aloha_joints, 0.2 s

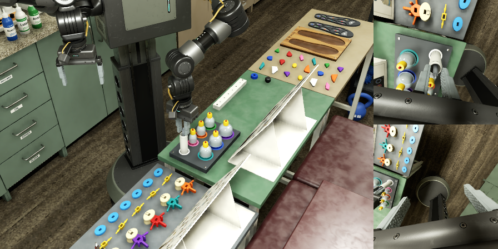R joints 140 54 -122 139 -76 26 -165, 364 -342 382, 0 0 -100, -42 -91 0, 110. L joints 91 -10 -116 83 -64 4 122, 473 -41 127, 1 0 -100, -88 -48 -1, 22. Torso joints 812. Base. Camera 1532 -535 1125, -69 33 -64, 45 89 -2
[1.594, -0.167, -2.026, 1.447, -1.119, 0.072, 2.122, 0.20, 2.450, 0.934, -2.126, 2.421, -1.324, 0.461, -2.875, 1.00, 0.812, 0.000, 0.000, 0.000]

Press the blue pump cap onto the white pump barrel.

[1.631, -0.148, -1.995, 1.493, -1.146, 0.086, 2.144, 0.47, 2.451, 0.934, -2.126, 2.422, -1.324, 0.461, -2.873, 1.00, 0.812, 0.000, 0.000, 0.000]
